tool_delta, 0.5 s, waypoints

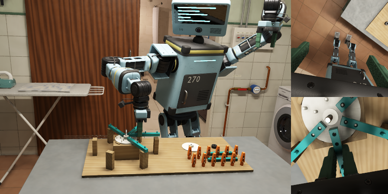R -9 470 1054, 0 100 -1, -12 1 99, 13. L 639 72 1355, 0 100 0, -88 0 -48, 110. Base. Camera 1445, 1 27 96, 100 -4 0

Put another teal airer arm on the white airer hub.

R500500511500500500487 L500500500 B500500500
